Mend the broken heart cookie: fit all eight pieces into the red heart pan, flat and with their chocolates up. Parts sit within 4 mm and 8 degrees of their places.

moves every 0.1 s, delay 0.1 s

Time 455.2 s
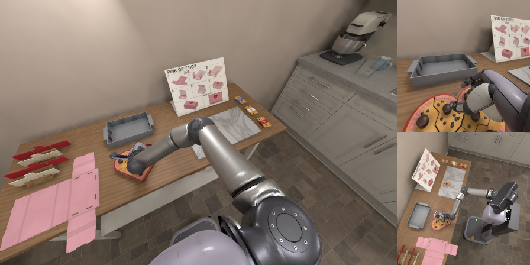C552 R416648340433570523531499595023t513515604i513564605m505536562r492534555e502581317

R570492531500526500500e539494514
R571494531500527500500
R572496531500527500500
R571497532500527500500
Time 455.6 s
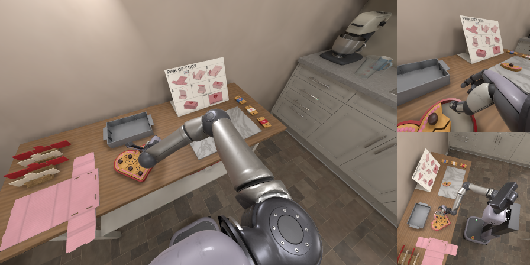C552 R437645350441570540555499583023t513515604i513564605m505536562r492534555e513578322

R571499532500527500500
R571499532500528500500
R571500532500528500500e535501502
R570499532500527499500e534502501
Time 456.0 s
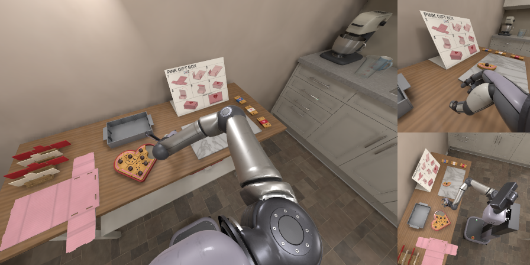C552 R457644360453570553575500566023t513515604i513564605m505536562r492534555e525577324

R570500532500527499500
R570500532500527500500
R570501532500527500500
R570501532500527500500
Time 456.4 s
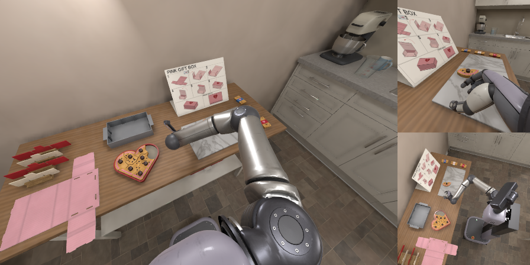C552 R480645370471570565591500541023t513515604i513564605m505536562r492534555e535578324

R570502533500527500500
R570502533500527500500
R570503533500527500500e516509497
R568503532500526500500
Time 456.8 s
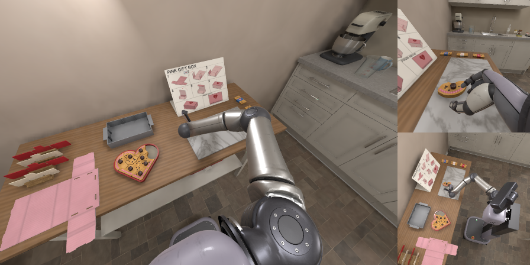C552 R506646383493570571600500509023t513515604i513564605m505536562r492534555e543578323

R561504528500524500500
R552503524500520500500
R537503517500514500500
R524501511500509500500
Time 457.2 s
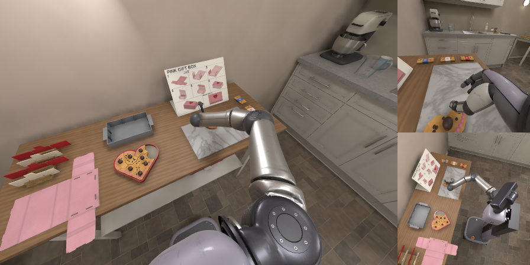C552 R527647392512571570598500483023t513515604i513564605m505536562r492534555e545581323

R512500505500505500500
hold
R502499500
hold
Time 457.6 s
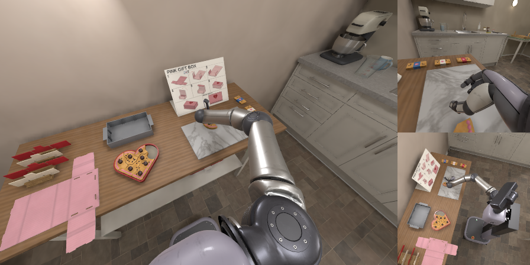C552 R533648396518571568597500475023t513515604i513564605m505536562r492534555e545582323

R500499499
hold
hold
R489500498
R478502497
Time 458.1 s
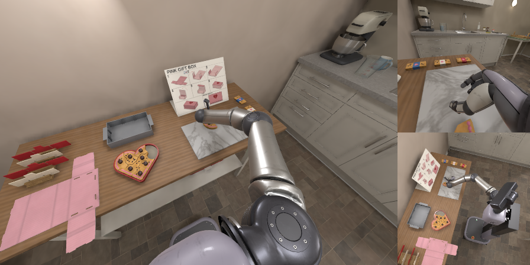C552 R533648396518571568597500474023t513515604i513564605m505536562r492534555e545582323

R462506496
R453510495501501499500
R454515495
R463519495t500504500i500496500
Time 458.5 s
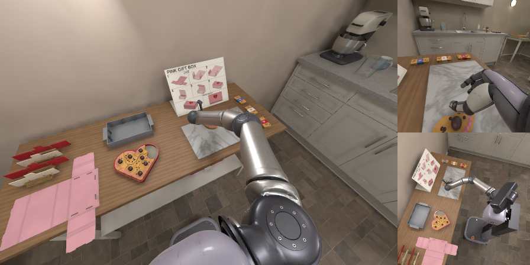C552 R524649395518571568597500474023t513515604i513564605m505536562r492534555e537584323

R477519497
R488517498t500503500i500497500
R496513498t500503500i500496500
R498509499t500506499i500493499m500500498r500500498
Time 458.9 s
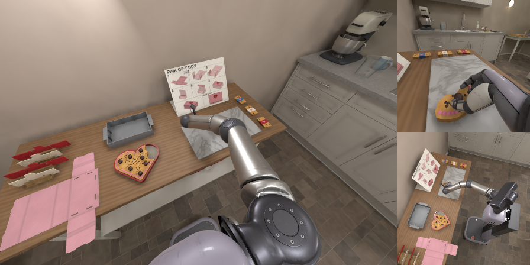C552 R515656394519570568596500473018t513518604i513560605m505536562r492534555e527590322

R499505499t500504500i500495500m500501500r500500501
R499502499t500503500i500495500r500500501
Rt500502500i500496500m500500501
R500500499t499503500i500495500
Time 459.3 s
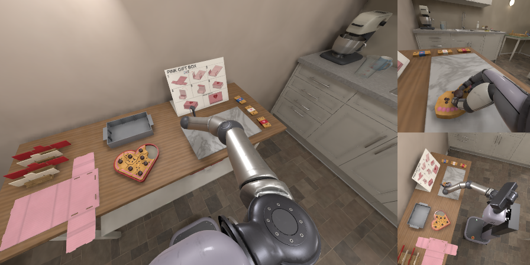C552 R515658394519570569596500473011t513522604i513554606m505537562r492534556e526592322

R500500499t499500500i500499500
Rt500504499i501495498m500500499r500500499
Rt500507498i501492497m500500497r500500497
hold
R500497499t500508498m500500497
R500494499m500500497r500500498
R500487499t500506499i501494499r500500498
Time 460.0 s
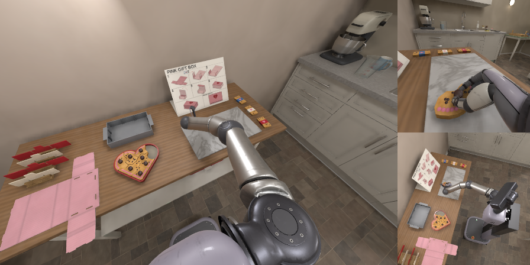C552 R515658394519570569596500474009t513523604i513552605m506537559r492534553e526592322

R499481499t500503500i501497500m500500497r500500498
R499476498r500501498
R499475498i500496499m500500499
R500478499t500505499i500495499m500500501r500501500
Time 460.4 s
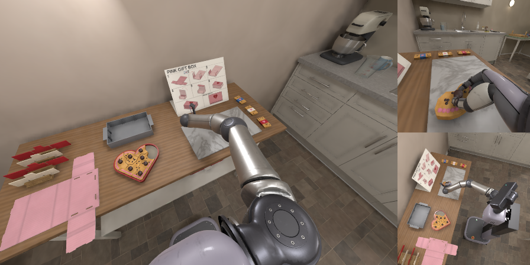C552 R515653394519570569596500474010t513523604i513552606m506537556r492535550e528589323

R500484499t500506499i500494499
R499490499t501507498i501493498
Rt501508498i501492497m500500499r500500499
Rt501509498i501491497m500501498
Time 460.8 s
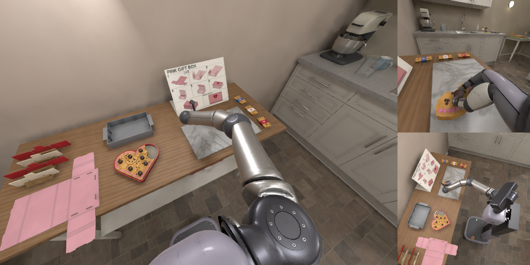C552 R515648394519570569596500474009t512523604i513552606m506537557r492535550e530585323

Rr500500498
Rm500501498
Rr500501499
R497498497500497500500
R494497494499493501500
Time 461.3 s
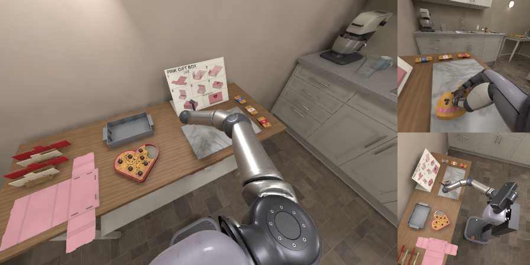C552 R515648394519570569596500474009t513524604i513552605m506538554r492536548e530585323

R488496490499487501500
R482495486499480502500
R476494483498474503500e528487500
R470494480497469503500
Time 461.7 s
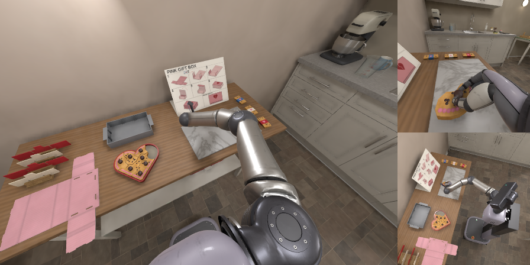C552 R511647392508571570599501488009t513524604i513552605m506538554r492536548e534582324

R467494479497466503500
R466494478497464503500
R465494478497464502500
R465495477497464502500
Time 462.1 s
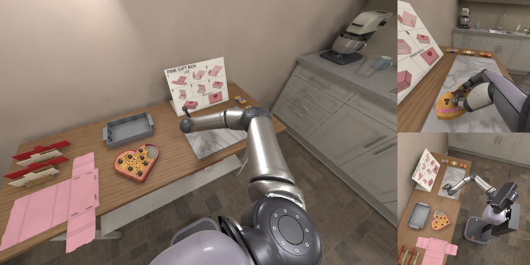C552 R500645385480573565597504525009t513524604i513552605m506538554r492536548e543578323

R464496478497464501500
R465497478497464501500
R464497478497463501500
R464497479498463500500e515496496
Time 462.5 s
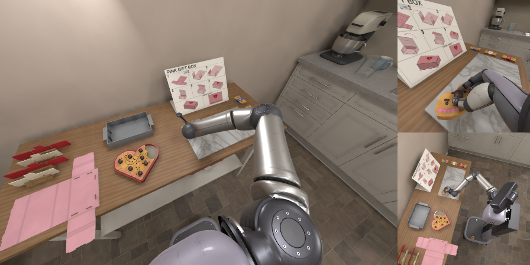C552 R488645378456575550580507560009t513524604i513552605m506538554r492536548e548574322

R464497479499463500500
R464497479499463500500
R463498479500463500500t502509498r500500499
R463498480500463500500
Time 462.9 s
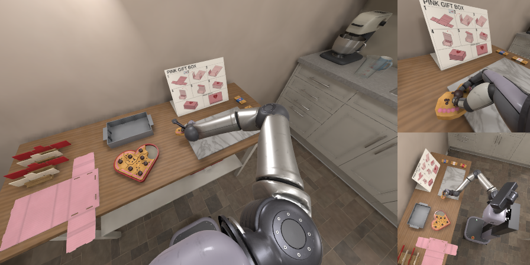C552 R476644371441576527550508586009t513524604i513552605m506538554r492536548e552573321

R462499479501464501500
R462499480501464501500
R462499480501464502500
R462500480501463502500
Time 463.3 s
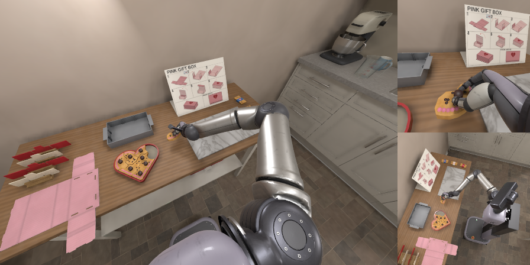C552 R464644364434575502512508599009t513524604i513552606m506538554r492536547e551571321

R462500480502463502500
R462501479502463503500
R462501479502464503500
R461502479501464504500
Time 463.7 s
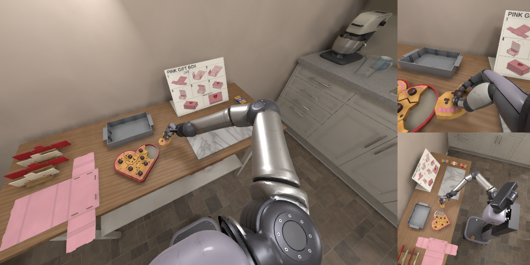C552 R452645358436574477472506596009t513524604i513552606m506538554r492536547e545570323

R461503480501464504500
R461505480501464505500
R464507481501466505500
R469509483500470504500
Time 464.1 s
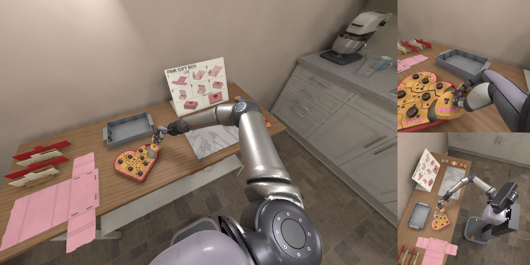C552 R441646352445572457441503581009t513524604i513552606m506538554r492536547e534573324

R477509487500477503500
R485508491500484502500
R493505494500491502500
R497503497
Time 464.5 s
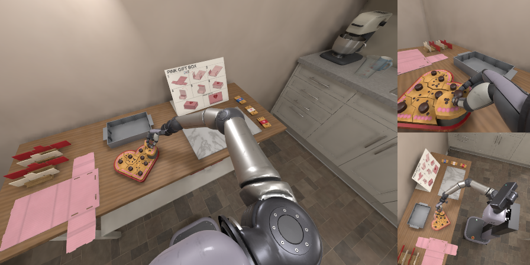C552 R433649347458570443420500559009t513524604i513552606m506538554r492536547e523579323

hold
hold
hold
hold
hold
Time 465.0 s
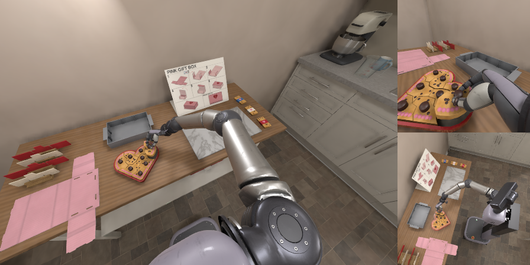C552 R433650347458570442418499558009t513524604i513552606m506538554r492536547e521581323

hold
R500502498500498500500
R501506497500497501500
R500510497500496501500
R500512498
R499511499
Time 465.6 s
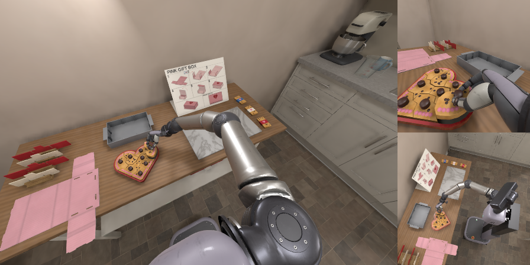C552 R433652346459569440417499555009t513524604i513552606m506538554r492536547e521583323

R500510499
R500508499
R500507498
R499506499
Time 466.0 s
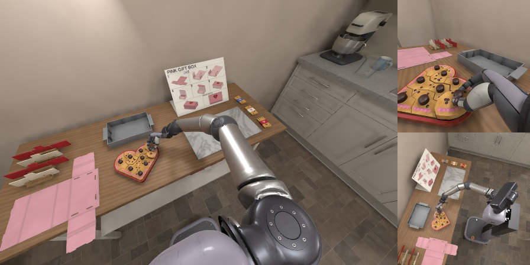C552 R433655346460569440416499554009t513524604i513552606m506538554r492536547e519586322

R499506499
R499506499
R499506499
hold
